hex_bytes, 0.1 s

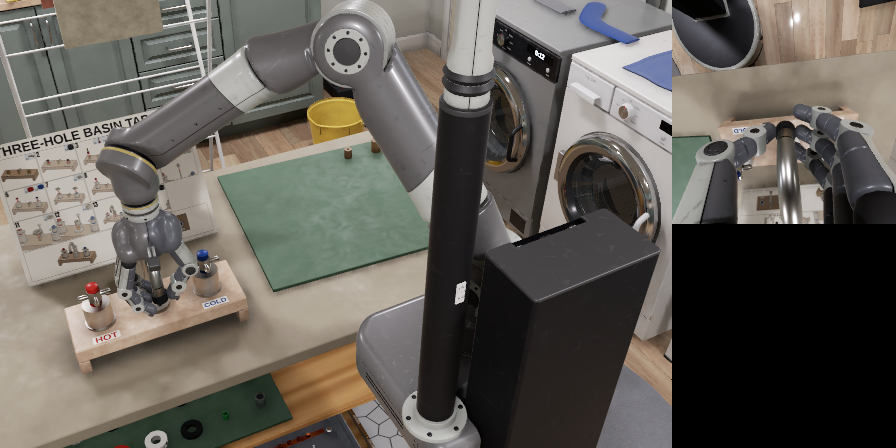R -326 884 958, 0 100 0, -96 0 -28, 24, tips 0 -22 175, 30 20 177, 0 25 178, -30 20 177. Base. Camera 1054, -1 61 79, 100 2 0

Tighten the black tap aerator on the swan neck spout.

7FA7FD801800800568F11800800800800800800800800800800800800800800800
